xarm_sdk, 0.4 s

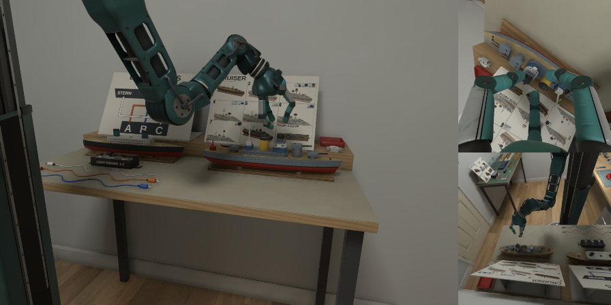R 550 218 192, 35 16 -92, -83 52 -22, 38, tips 0 -27 152, 24 14 153, -23 13 152. Base. Camera 159 -597 322, 28 93 -26, 96 -28 2
arm.set_servo_cartesian([549.9, 217.7, 192.0, -166.6, 18.3, -117.7])
arm.set_gripper_position(221)
arm.move_thumb(0.0, -27.4, 152.4)
arm.move_index(24.3, 14.0, 152.6)
arm.move_middle(-23.4, 13.5, 152.0)
base.move(0.0, 0.0, 0.0)

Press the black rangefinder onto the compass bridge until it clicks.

arm.set_servo_cartesian([505.0, 163.1, 198.9, -149.4, 32.2, -111.0])
arm.set_gripper_position(220)
arm.move_thumb(0.0, -27.5, 152.4)
arm.move_index(24.1, 14.2, 152.6)
arm.move_middle(-23.5, 13.7, 152.0)
base.move(-0.1, 0.0, 0.0)
